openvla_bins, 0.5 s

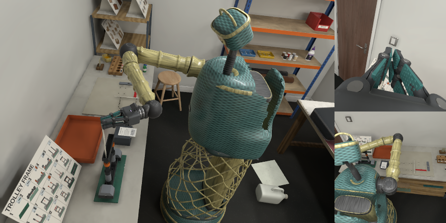R -267 47 1001, -87 25 -42, -48 -61 63, 6. Base. Camera 1223, 10 -75 -65

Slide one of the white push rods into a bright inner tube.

124 159 155 128 128 128 0 128 128 128
